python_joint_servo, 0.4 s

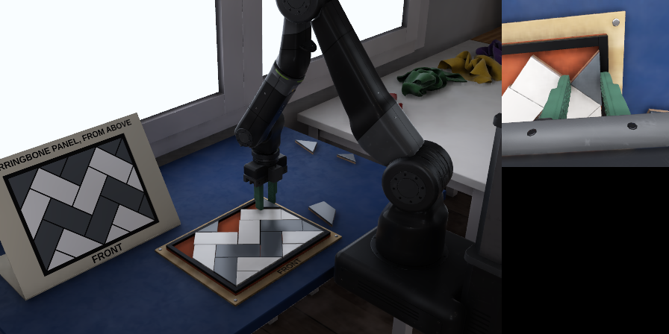R joints -15 44 106 0 30 15, 463 38 35, 0 0 -100, -1 -100 0, 34. Torso joints 492. Base. Camera -539 1053 903, 63 -61 -47, -70 -72 -1
arm.servo_j([-0.253, 0.769, 1.851, 0.004, 0.521, 0.257])
arm.gripper.move(0.034)
torso.move(0.492)
base.move(0.000, 0.000, 0.000)

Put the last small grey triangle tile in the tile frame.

arm.gripper.move(0.049)
